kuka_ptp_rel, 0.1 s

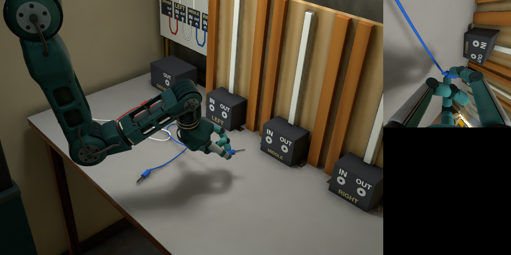R joints 26 5 114 12 -111 21, 471 -168 905, 63 -33 -71, 45 -59 67, 23, tips 0 30 106, 13 7 153, -12 7 154. Torso joints 723. Base. Camera -250 -824 1638, 56 61 -56, 74 -67 1

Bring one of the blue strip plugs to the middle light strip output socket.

PTP_REL {A1 -0.65, A2 1.18, A3 -1.76, A4 -4.20, A5 0.24, A6 -5.46}
GRIP(8.1)
